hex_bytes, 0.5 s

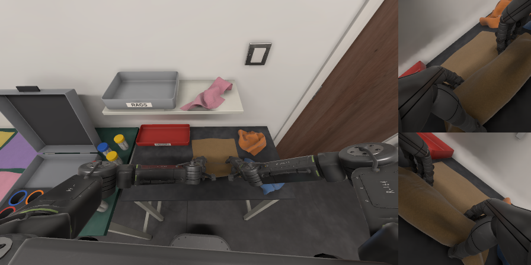R 152 693 319, -18 98 1, -11 -3 99, 59, tips 12 9 107, 18 80 107, 4 82 106, -10 81 102, -23 80 90. L 26 693 321, 17 99 0, -13 2 -99, 78, tips 13 8 104, 17 -85 106, 3 -80 105, -11 -77 102, -23 -77 91. Base. Camera 708, 0 78 63, 100 0 0

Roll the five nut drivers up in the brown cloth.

80D7C58008008008007E38028287E97FE7C17F78017CF7FE8017DC7FF7FF7D780A7FE83B8028008008000C07FE8407E980C7F67FD7FF85F7FF7FF85A7FD80084E809800800800
